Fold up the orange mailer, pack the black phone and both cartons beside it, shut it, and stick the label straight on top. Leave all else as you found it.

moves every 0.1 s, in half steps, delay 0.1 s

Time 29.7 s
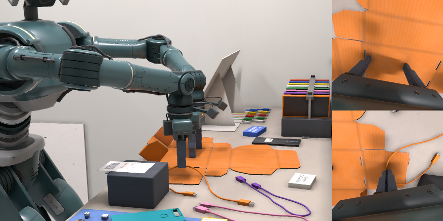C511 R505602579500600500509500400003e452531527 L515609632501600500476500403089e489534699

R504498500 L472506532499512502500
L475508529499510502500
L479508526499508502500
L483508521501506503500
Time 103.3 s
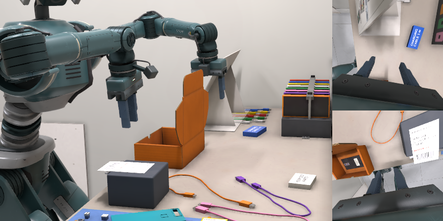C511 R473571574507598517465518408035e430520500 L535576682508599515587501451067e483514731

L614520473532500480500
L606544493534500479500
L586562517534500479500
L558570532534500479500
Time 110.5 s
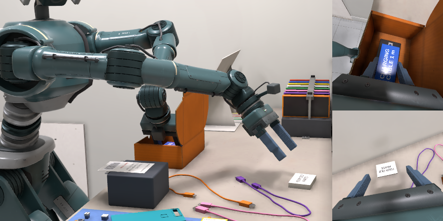C511 R571590560559575471457500410100e475532539 L497604625519582554594500466049e494521660

hold
hold
R517520500 L500504500
R533538498 L501504498500500500516
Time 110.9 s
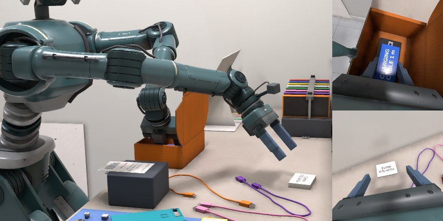C511 R571590560559575471457500410100e475532539 L497605625520582554594500466049e494522660

R536552497
R530550495500502500500 L500504500
R522548494
R517542494
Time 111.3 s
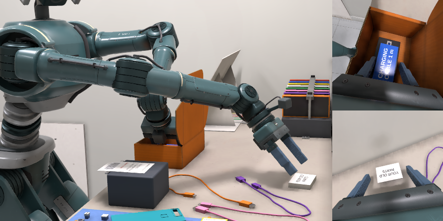C511 R578600559559576471456500410100e478538547 L498605624520582554594500466065e494522659

R513534494
R508524497500500500497 L497496501
R503514497 L495462502
R503504499500500500497 L493420506497502501500
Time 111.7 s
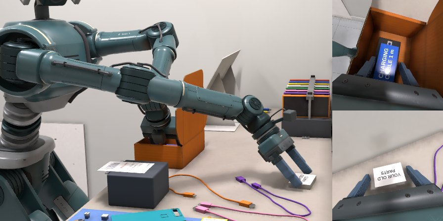C511 R580607558558576471455500410097e479543553 L497604624520582554594500465065e494522659

R501500498500500500497 L497394514489512506500
L501390529480524513497
R499500502500500500497 L512406556471536519500
L522430584465544523497
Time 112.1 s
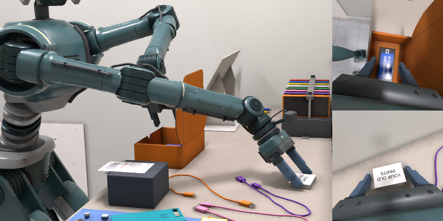C511 R580607558559576471456500410091e479544554 L497583628520588543589502455062e495509671

R500500500500500500497 L532454603462548526500
L536468609462550526497
R500500500500500500497 L537476612462550526500
L537476612462548526497
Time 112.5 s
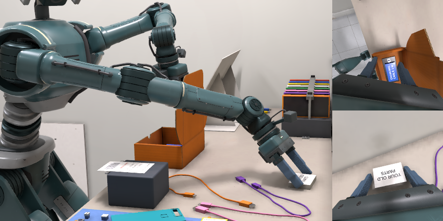C511 R580607558559576471456500410085e479544554 L503574649513599511568499427056e491507712

R500500500500500500497 L535478605464544524500e417542632
L532480591468540520497
R501500498500500500497 L519488555480528511500
L508496523493512506497
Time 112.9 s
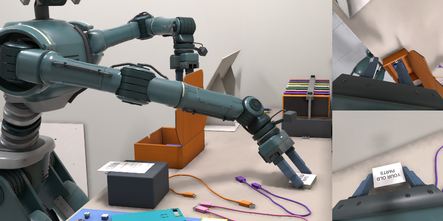C511 R580607558559576471456500410080e479544554 L510570669496599484544488411050e475515741

R500500500500500500497
L501500498500500500497
R500500500500500500497
R500500500500500500497 L499500502500500500497
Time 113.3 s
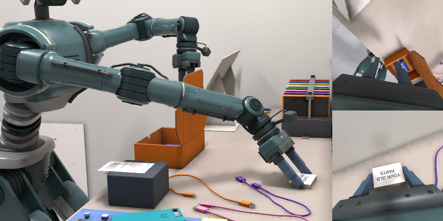C511 R580607558559576471456500410079e479544554 L510570670494598483542487410044e474517743

R500500500500500500497 L498500499
R499500502500500500497 L500500500500500500497
hold
R498494499500500500497 L500500500500500500496
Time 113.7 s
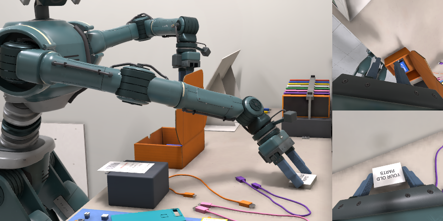C511 R580607558559576471456500410079e479544554 L510570670494598483542487410038e474517743

R491462496
R478426491
R452408485
R427416479
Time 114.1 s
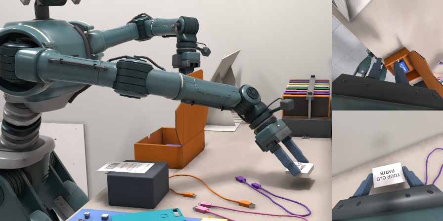C511 R577597557559575471456500410079e478539548 L510570670494598483542487410034e474517743

R403436472503500508500
R387456465507498516500
R378468466511496522500
R373472473512496524500
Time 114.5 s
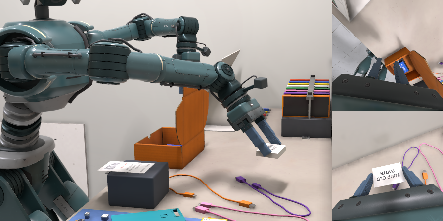C511 R557584551554580474457500410079e467528527 L510570670494598483542487410034e474517743

R372476487511494526500
R369482503511494526500e434476445
R371490521511494526500
R373494537511496526500
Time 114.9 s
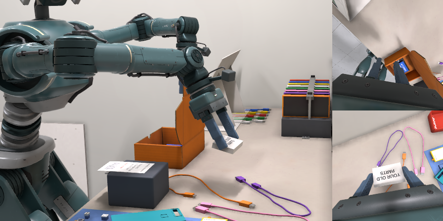C511 R530579550541589482461500408079e452523512 L510569670494598483542487410034e474517743

R374496544511496526500
R375496547509494525500
R375498547507496520500
R375498547506498513500e471494486
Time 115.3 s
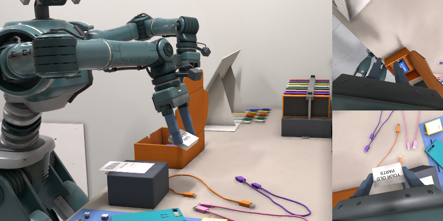C511 R505578559527596490465500406079e444521506 L510570670494598483542487410034e474517743

R381496554e483492493
R390496565500500500500e506488502
R424500588496500490500e560482537
R464502611492500477500e615474583
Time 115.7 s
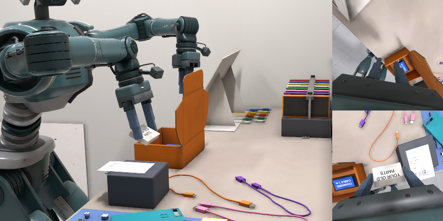C511 R481577571525596491465500406079e440520505 L510570670494598483542487410034e474517743

R508504624490500470500
R538504625489498468500
R554504623489500468500
R555504621489500468500
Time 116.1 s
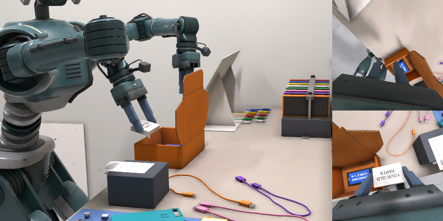C511 R484578596544588483465500406079e466515527 L510570670494598483542487410034e474517743

R555508619490498470500e560496662
R556516617492498473500e537480655
R550546591495498481500e521502625
R540584557
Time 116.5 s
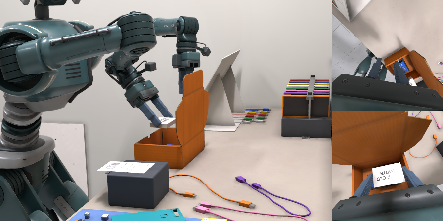C511 R495581620561576477465500406079e480514560 L510570670494598483542487410034e474517743

R524596525
R515584506
R507552499
hold
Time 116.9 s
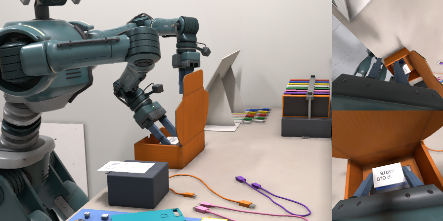C511 R499599625562575477465500406079e483523572 L510570670494598483542487410034e474517743

hold
hold
R500504500
R500506500500500500514
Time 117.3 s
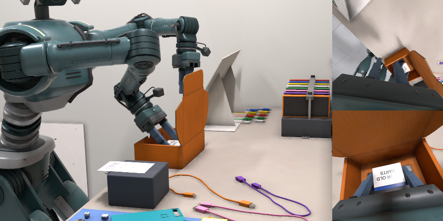C511 R500600625562575478465500406079e483524572 L510570670494598483542487410034e474517743

hold
hold
hold
R498494499
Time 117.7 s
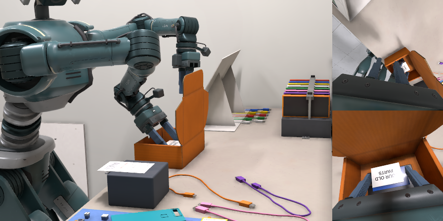C511 R500600625562575478465500406093e483524572 L510570670494598483542487410034e474517743

R493456501
R487412501501504503500
R477388487507526516500
R473388461516552530497e483432446
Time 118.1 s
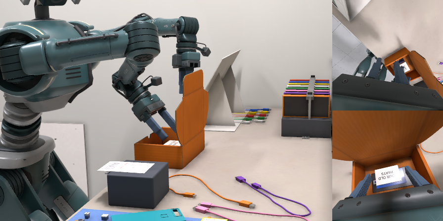C511 R497589625560577477463501407093e482519571 L510570670494598483542487410034e474517743

R468410425527572541500e476448404
R463434399539584544497e466480365
R462452381546588540497
R462460379549586533500
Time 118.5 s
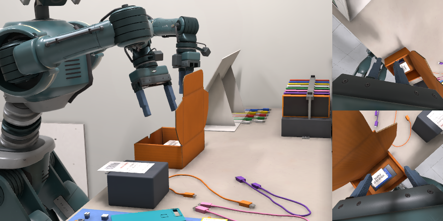C511 R491571609522594475422501438087e477510552 L510570670494598483542487410034e474517743

R465466389545574522497
R469470406537558515500
R482482443520534508497
R494494478
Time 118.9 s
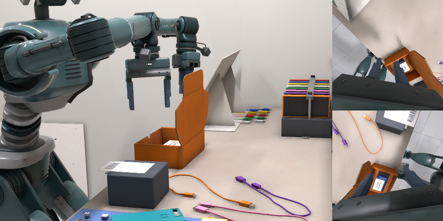C511 R484563587501600499402501481081e460515520 L510569670494598483542487410034e474517743

R501500498499502502497
hold
R500502500500500500497
R500502500
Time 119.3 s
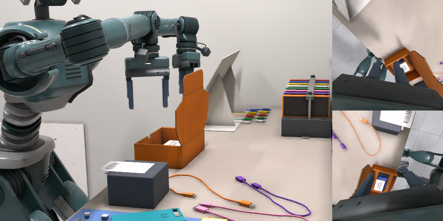C511 R484563586500600500401500483075e457515517 L510570670494598483542487410034e474517743

R500500500500500500497
hold
R500500500500500500497
hold
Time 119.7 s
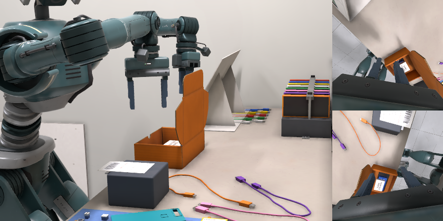C511 R484563586500600500401500483069e457516517 L510570670494598483542487410034e474517743

R500500500500500500497
R500500500
R500500500500500500497
hold
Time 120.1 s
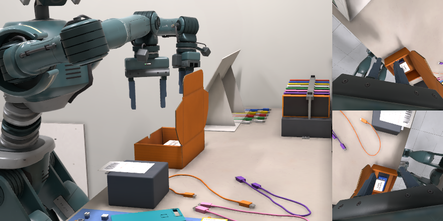C511 R484563586500600500401500483063e457516517 L510570670494598483542487410034e474517743

R500500500500500500497
hold
R500500500500500500497
hold
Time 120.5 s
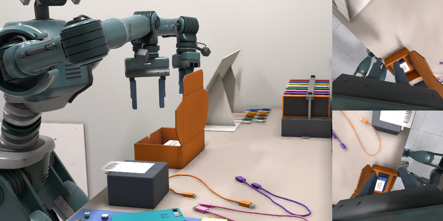C511 R484563586500600500401500483057e457516517 L510570670494598483542487410034e474517743

R500500500500500500497
hold
R500500500500500500497
hold
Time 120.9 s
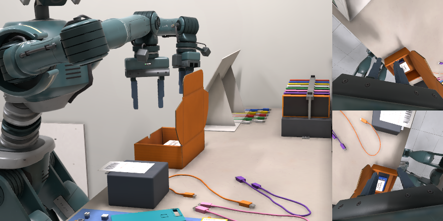C511 R484563586500600500401500483051e457516517 L510570670494598483542487410034e474517743

R500500500500500500497
hold
R500500500500500500497
hold
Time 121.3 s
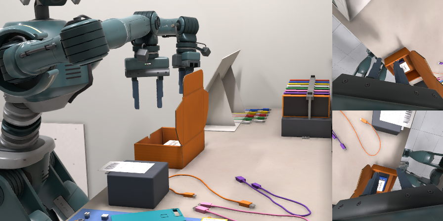C511 R484563586500600500401500483045e457516517 L510570670494598483542487410034e474517743

R500500500500500500497
hold
R500500500500500500497
hold
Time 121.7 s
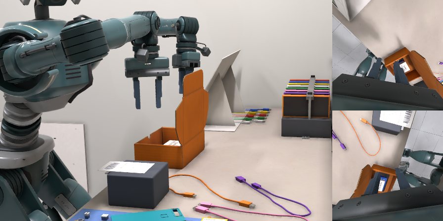C511 R484563586500600500401500483039e457516517 L510570670494598483542487410034e474517743

R500500500500500500497 B499501498
B494506492
R500500500 B485513481
B477521470
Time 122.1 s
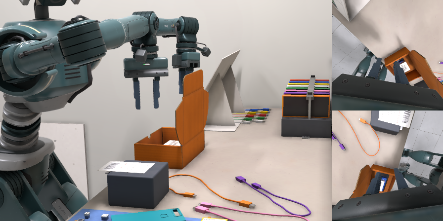C511 R482563586500600500401500485036e455516517 L510570670493598484541488409034e474517743

B471528461
B467533455
B464536451
B464536451
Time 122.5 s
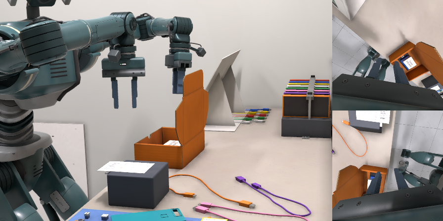C511 R466563591500600500400500496036e434516524 L503570671492598484530487405034e476517747

B466533454
B470528460
B476522468
B484515478
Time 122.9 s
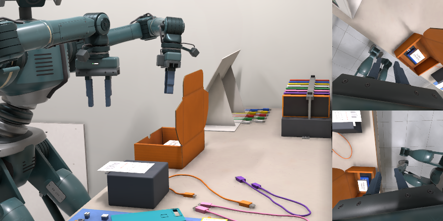C511 R449563599500600500400500509036e407516537 L496570673490598485518487402034e479517753

B493508489
hold
hold
hold
